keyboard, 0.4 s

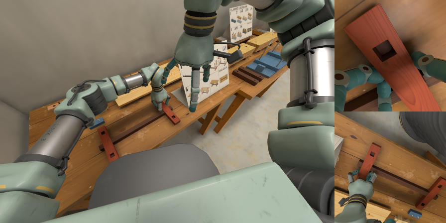R 63 231 272, 0 100 0, -83 0 -56, 142, tips 0 -82 147, 71 41 147, -71 41 147. L -38 533 446, 7 100 1, 82 -7 58, 28, tips 0 36 146, 5 -13 140, -7 -13 140. Base. Head -12 52. Camera 557, 0 79 61, 100 0 0

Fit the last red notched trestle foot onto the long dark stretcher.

L> f4 w1 x15 thumb 0 22 9 index 6 -15 9 middle -7 -12 8
